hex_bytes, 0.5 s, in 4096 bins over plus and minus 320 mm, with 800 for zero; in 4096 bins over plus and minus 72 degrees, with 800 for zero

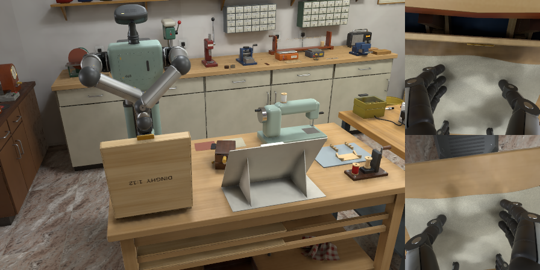R -342 876 1745, 1 100 0, 99 -1 17, 100, tips 0 -60 145, 23 58 147, 0 58 147, -23 58 147. L -315 877 1593, 0 100 0, -98 0 -18, 100, tips 0 60 145, 23 -58 146, 0 -58 147, -23 -58 147. Base. Camera 1675, -2 41 91, 100 4 0

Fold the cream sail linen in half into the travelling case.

7FD8087FD80080080033E8008008008008008008008008008008008008057FD802800800800352800800800800800800800800800800800800800800800
